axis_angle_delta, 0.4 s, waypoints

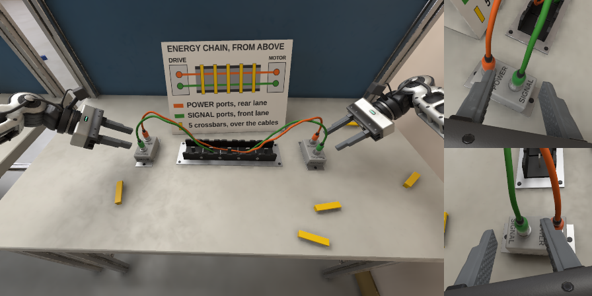R 484 -328 99, -16 74 -65, 98 22 1, 49. L 488 279 98, 20 -74 -64, -97 -25 -1, 49. Base. Head 0 50. Camera 117 0 492, 64 0 -77, 0 -100 0

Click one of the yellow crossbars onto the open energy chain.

right position: 0.3 1.0 7.3; rotation: -0.52 -0.01 -0.85 14.1; gripper: 7.5
left position: 0.7 -0.9 7.2; rotation: 0.57 0.13 -0.81 13.1; gripper: 7.4
base: 0.0 0.0 0.0
